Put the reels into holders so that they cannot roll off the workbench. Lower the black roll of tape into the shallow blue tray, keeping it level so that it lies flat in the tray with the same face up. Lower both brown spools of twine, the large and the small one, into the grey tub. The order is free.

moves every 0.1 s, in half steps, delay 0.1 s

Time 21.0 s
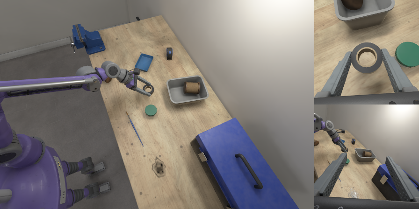C565 R483600224531514594593472474080e368578204 L495680363570571502503500400059e381591304

L486502609502492499500
L488504608500492500500
L488504608500492500500
L488504608500494500500
L488506608500494500500
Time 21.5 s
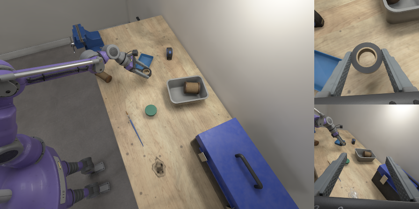C565 R483600224531514594593472474080e368578204 L491681393570571507510500400059e384600317

L486506607
L488504595502496499500
L489504581502496499500
L492504556
L494502533500498500500
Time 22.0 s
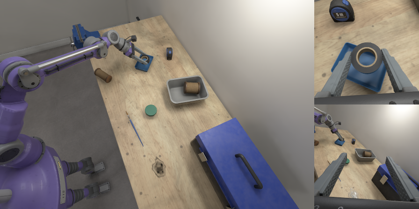C565 R483600224531515594593472474080e368578204 L488683417570571509513500401059e386612330

L497500515
hold
hold
hold
L502510499
L500522500
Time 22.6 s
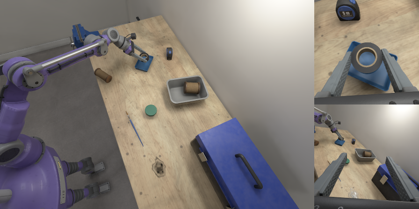C565 R483600224531514594593472474080e368578204 L488683419570571509513500401059e386613331

L500536500
L497544500501500502500
L499542498
L499534498
L500524500
